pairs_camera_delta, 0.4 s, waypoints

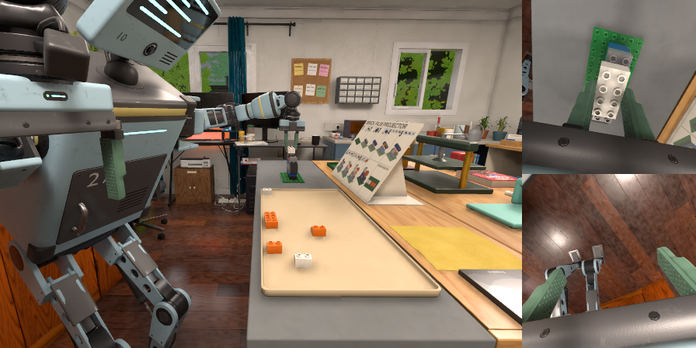R -204 32 258, -1 97 25, -41 22 -89, 110. L 136 -124 1152, -2 97 24, 100 1 2, 30. Base. Camera 1097, 1 -97 -24

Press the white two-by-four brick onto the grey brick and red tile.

R: position x=+0 y=+0 z=+0 | L: position x=+4 y=-1 z=+26 rotation rx=+0.2 ry=+0.6 rz=-0.2 grip=-30
